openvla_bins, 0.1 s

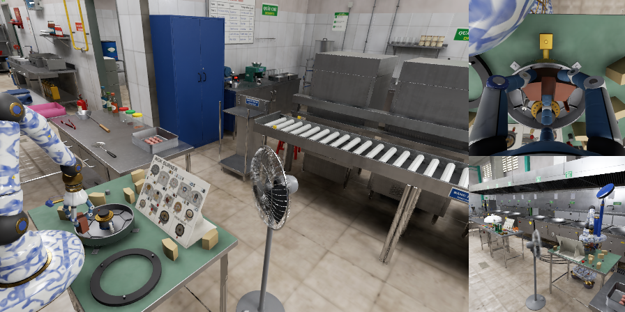R -662 271 1127, -11 92 36, -30 -38 87, 43, tips 0 -27 146, 24 15 146, -29 17 147. Base. Camera 880, 3 -90 -44

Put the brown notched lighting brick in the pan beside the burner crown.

128 134 131 128 128 128 51 128 128 128 128 128 128 128 128 128 128 128 128
